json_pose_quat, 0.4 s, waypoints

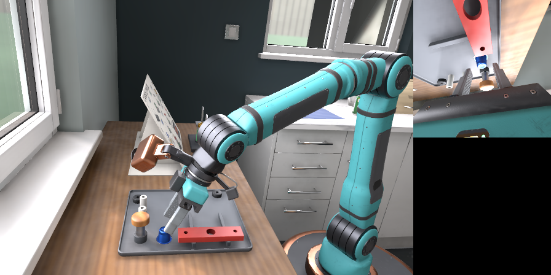R 745 232 57, 45 -1 -89, 2 100 0, 46. Camera 784 800 473, -17 -92 -35, -98 16 8
{"arm": {"position": [0.745, 0.232, 0.057], "rotation": [0.233, 0.008, 0.973, -0.003], "gripper": 0.046}}

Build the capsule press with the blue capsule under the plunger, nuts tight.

{"arm": {"position": [0.753, 0.232, 0.026]}}
